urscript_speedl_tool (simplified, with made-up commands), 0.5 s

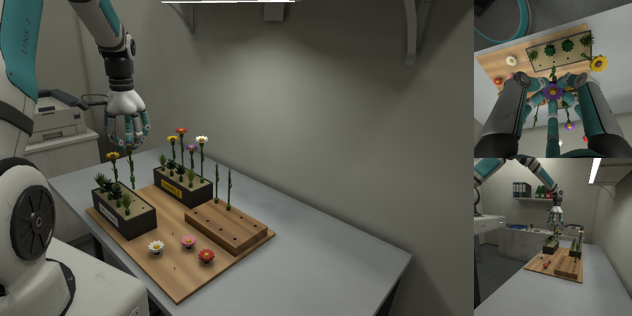R -290 323 795, 0 100 0, 39 0 92, 32, tips 0 -24 146, 23 -8 146, 15 19 146, -14 19 146, -22 -8 145. Camera 589, 2 41 91, 100 -4 0

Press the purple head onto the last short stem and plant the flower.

speedl(in_tool([0.008, -0.002, 0.024, 0.00, 0.00, 0.00]), a=5)
rq_move(228)
set_thumb([0.000, 0.000, 0.000])
set_index([0.000, 0.000, 0.000])
set_middle([0.000, 0.000, 0.000])
set_ring([0.000, 0.000, 0.000])
set_little([0.000, 0.000, 0.000])
